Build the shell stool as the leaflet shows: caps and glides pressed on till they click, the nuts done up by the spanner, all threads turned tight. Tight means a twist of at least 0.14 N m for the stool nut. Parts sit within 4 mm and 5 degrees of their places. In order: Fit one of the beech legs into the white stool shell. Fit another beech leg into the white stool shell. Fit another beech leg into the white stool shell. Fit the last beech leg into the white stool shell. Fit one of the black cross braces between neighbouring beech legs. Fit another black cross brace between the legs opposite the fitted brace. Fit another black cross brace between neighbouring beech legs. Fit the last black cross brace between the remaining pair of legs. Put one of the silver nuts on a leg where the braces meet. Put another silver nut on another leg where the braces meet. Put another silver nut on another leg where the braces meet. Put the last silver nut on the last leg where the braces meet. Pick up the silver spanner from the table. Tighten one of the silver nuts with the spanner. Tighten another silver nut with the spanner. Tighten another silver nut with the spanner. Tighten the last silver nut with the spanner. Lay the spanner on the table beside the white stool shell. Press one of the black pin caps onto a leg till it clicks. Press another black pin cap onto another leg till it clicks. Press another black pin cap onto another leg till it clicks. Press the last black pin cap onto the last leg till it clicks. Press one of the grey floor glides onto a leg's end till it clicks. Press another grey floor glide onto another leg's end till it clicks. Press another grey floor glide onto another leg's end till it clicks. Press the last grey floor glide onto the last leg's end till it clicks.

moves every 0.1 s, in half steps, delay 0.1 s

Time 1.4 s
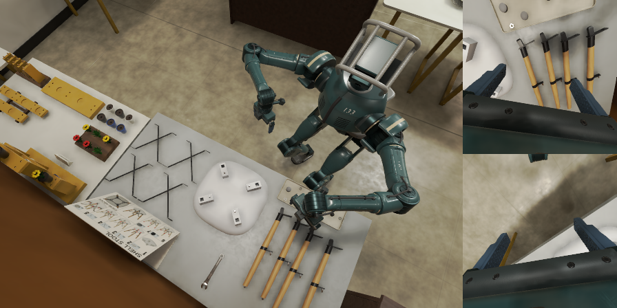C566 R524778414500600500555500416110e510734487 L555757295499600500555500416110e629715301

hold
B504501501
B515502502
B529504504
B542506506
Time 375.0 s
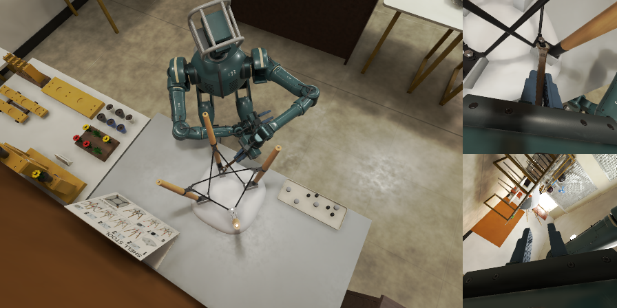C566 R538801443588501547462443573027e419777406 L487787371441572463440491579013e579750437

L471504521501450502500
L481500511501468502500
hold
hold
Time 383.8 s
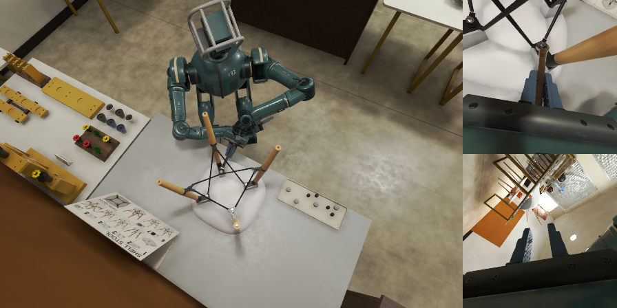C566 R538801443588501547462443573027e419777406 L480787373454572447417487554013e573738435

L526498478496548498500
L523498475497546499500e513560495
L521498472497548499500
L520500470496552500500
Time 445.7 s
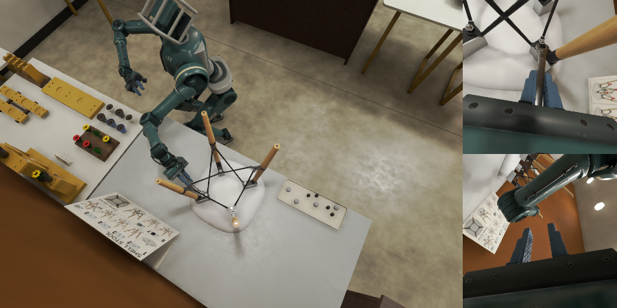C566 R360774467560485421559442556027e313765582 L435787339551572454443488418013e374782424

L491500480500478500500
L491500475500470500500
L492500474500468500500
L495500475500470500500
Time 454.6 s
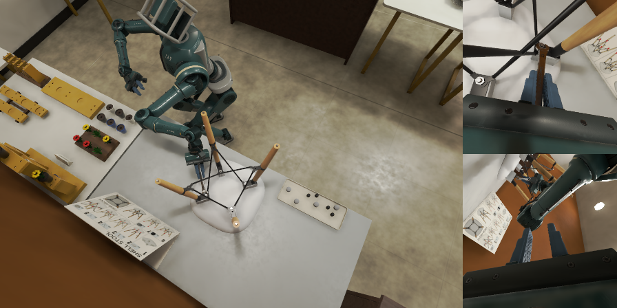C566 R360774467560485421559442556027e313765582 L448787347506571430403487478013e377763416

L473498506503472498500
L461496492502452499500
L454500480500440500500e459508558
L456502472500434500500e469500546
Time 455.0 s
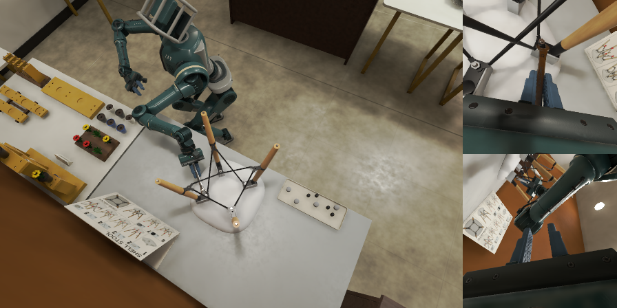C566 R360774467560485421559442556027e313765582 L441787346528573438415489448013e368766427

L462500466497436499500e489506518
L472502463497440499500e507516492
L484504472498458501500e514518480
hold
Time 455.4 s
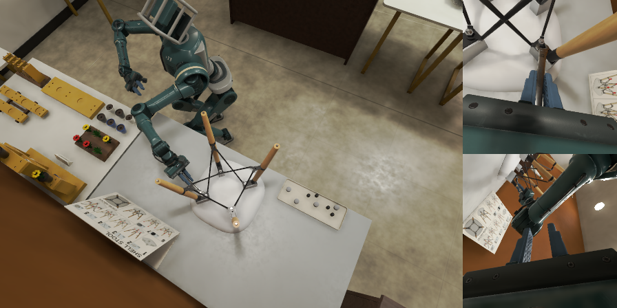C566 R360774467560485421559442556027e313765582 L434787339552572454443489418013e369768427

L503498501
hold
hold
hold
L495500496500496500500
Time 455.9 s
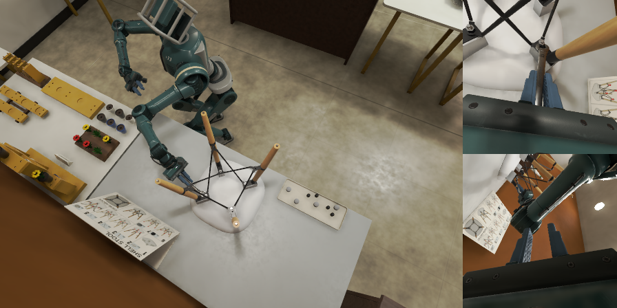C566 R360774467560485421559442556027e313765582 L435787339552572454444488418013e369768427

L494502490500492500500
L493504488499484498500
L492500482500476500500
L495500480500474500500
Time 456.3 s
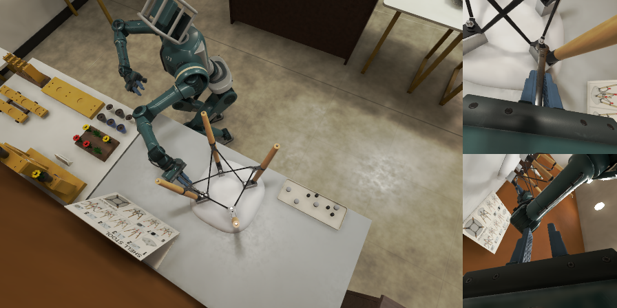C566 R360774467560485421559442556027e313765582 L433788337556572460452488413013e371770423

L499500482498476501500
L502502487497484499500
L504500495
L510498506500508500500
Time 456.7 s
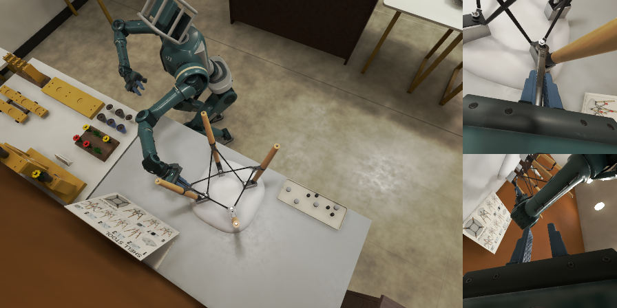C566 R360774467560485421559442556027e313765582 L433788334562572469467488406013e375770419

L512498514500520500500
L513498523500532500500
L514498529500540500500
L519498528500544500500
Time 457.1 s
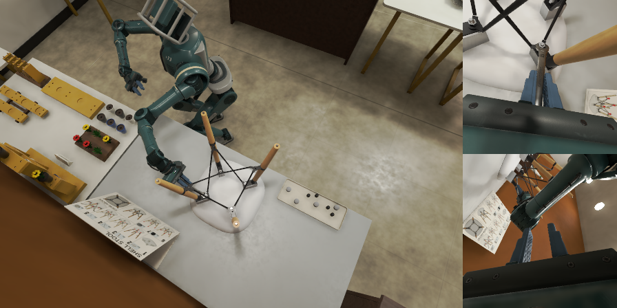C566 R360774467560485421559442556027e313765582 L436788337554572457449487415013e370768426

L523496528502546499500
L527494526503548498500
L527496524502548496500
L531498522500548496500e515480478
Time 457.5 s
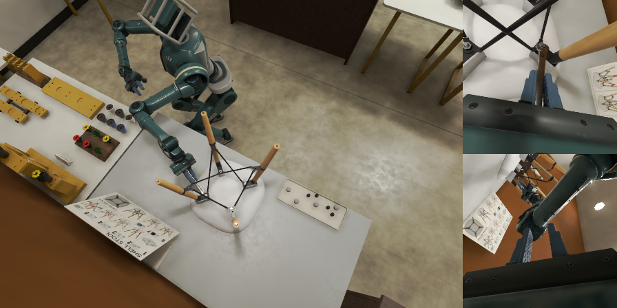C566 R360774467560485421559442556027e313765582 L441787343534572440422486439013e368759427

L532498519502548496500e524480465
L529498514502544496500e535476457
L526500513500540496500e536482458
L512500514500524496500e521496476
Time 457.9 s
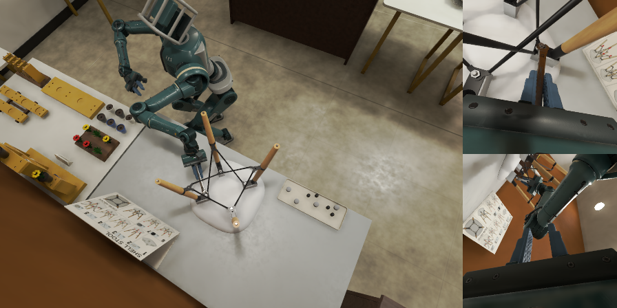C566 R360774467560485421559442556027e313766582 L447787347511572431405487472013e375754418

L494500513501500497500e493504508
L474498503502472499500
L461498492503452501500
L458498483500442500500e459510561
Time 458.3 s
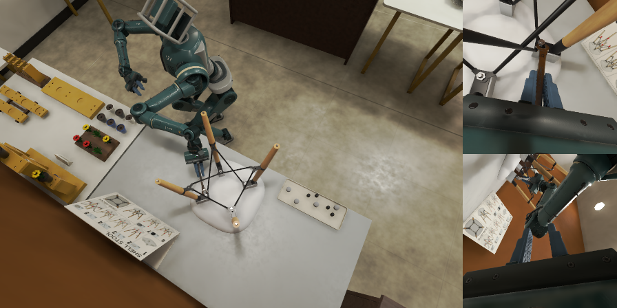C566 R360774467560485421559442556027e313765582 L444787348516572433407488465013e370757425

Re500498500 L459500473500438500500e472514544
L462500466500438500500e490532515
L468504465497440499500
L481506472497454499500
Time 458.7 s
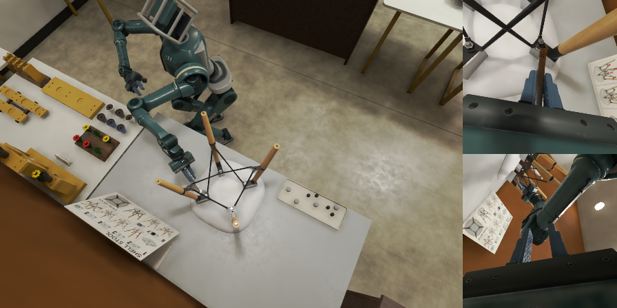C566 R360774467560485421559442556027e313765582 L436787342544573448432489427013e367763429

L495502487498478501500
hold
hold
hold
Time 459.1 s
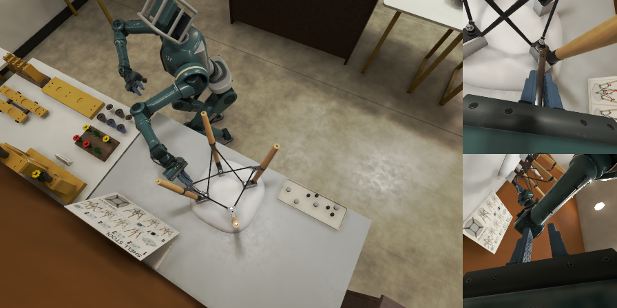C566 R360774467560485421559442556027e313765582 L434787339552572454444488418013e368765428

L491502489500486500500
L486502476500470500500
L489502472500464500500
L492500474500464500500
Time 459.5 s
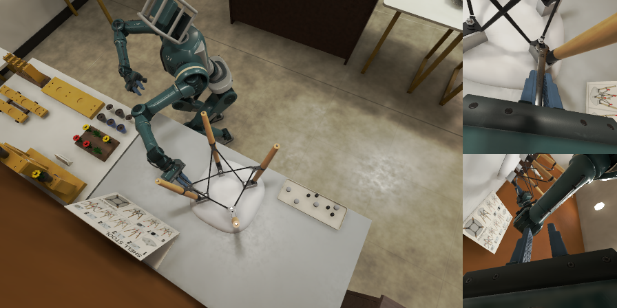C566 R360774467560485421559442556027e313765582 L432788336558572462457488411013e372767422

L497498479498468501500
L501500481498474501500
L502502487500484500500
L507502496500492500500
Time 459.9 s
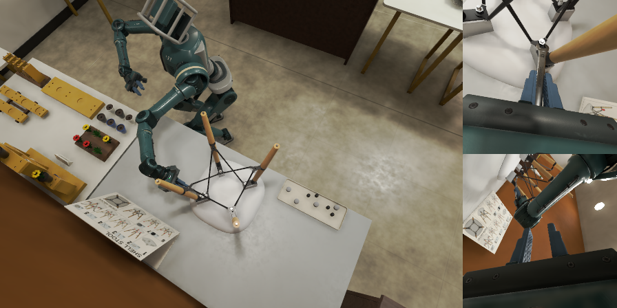C566 R360774467560485421559442556027e313765582 L431787331564572475476488404013e378767415

L509502508500502500500
L514500520500516500500
L515498530502532499500
L519496537502542499500
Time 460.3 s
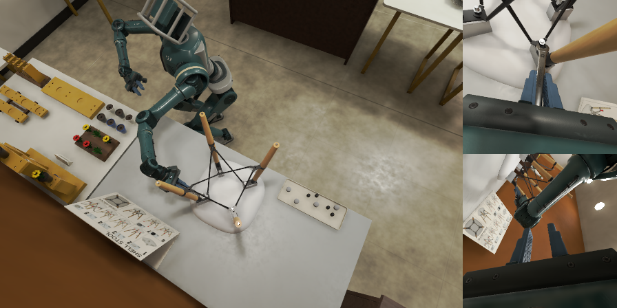C566 R360774467560485421559442556027e313765582 L433788333561573468467486407013e373767421

L525494539503548498500
L529496539502552496500
L532496535500552496500
L533496529500552496500
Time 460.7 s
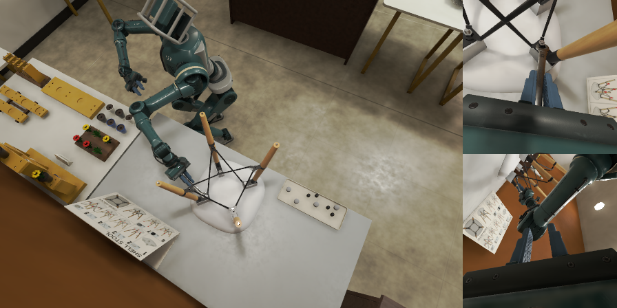C566 R360774467560485421559442556027e313765582 L438788341543572446432486428013e367757429

L535496524501552495500
L538498522502554496500e527470463
L536500519502552496500e536476454
L531502514501546497500
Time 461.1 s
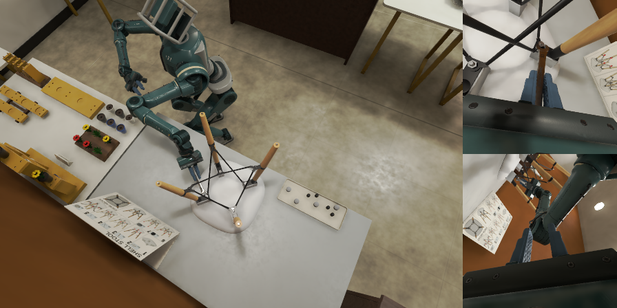C566 R360774467560485421559442556027e313765582 L445787346517572433409486462013e373748422

L514500513501526497500
L496500514501504497500
L471498503501474497500
L460496491503452501500
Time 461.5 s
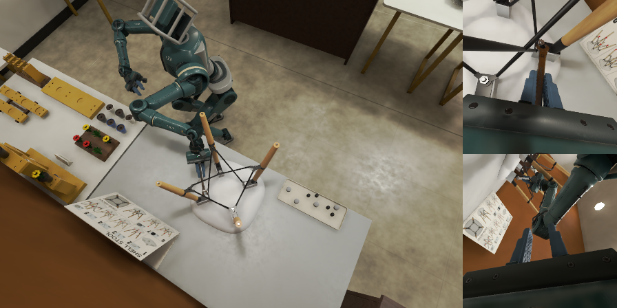C566 R360774467560485421559442556027e313765582 L447787348509572431404487474013e372748423

L458498483501444502500e458512559
L461500476500442500500e473514541
L464502470500442500500e485536518
L468504465500442500500
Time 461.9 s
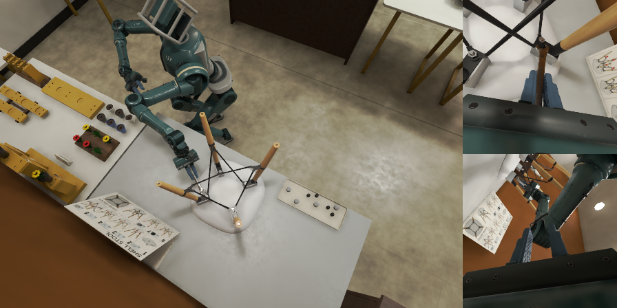C566 R360774467560485421559442556027e313765582 L438787344537573442423488437013e366753431

L479506471498450501500
L490504483497472499500
hold
hold
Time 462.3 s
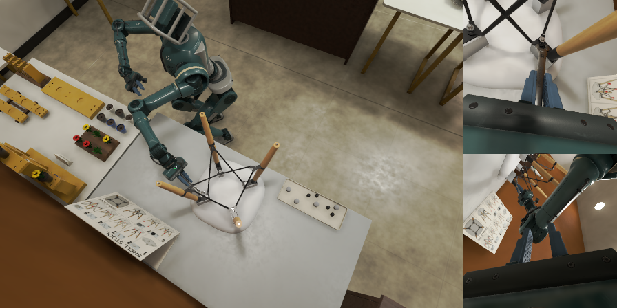C566 R360774467560485421559442556027e313765582 L434788339552572454444488418013e367760428

hold
hold
L502498499
L502496492500496500500
L498498485500488500500
